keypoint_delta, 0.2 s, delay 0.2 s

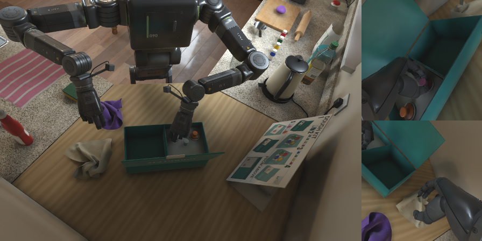R -217 805 483, 0 100 0, 39 0 -92, 40, tips 15 20 124, 24 74 125, 6 75 125, -10 40 66, -21 39 60. L 86 899 482, 0 100 -1, 35 1 94, 12, tips 15 -31 126, 25 -58 126, 6 -58 125, -10 -42 59, -22 -40 54. Base. Camera 988, 10 85 52, 99 -12 0

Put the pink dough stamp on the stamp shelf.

R500500500499500504502500496t500500500i500500500m500500500r500500500l500500501 L500500500507500518494500483t500509499i499487499m500488500r500500502l500501503 B500500500
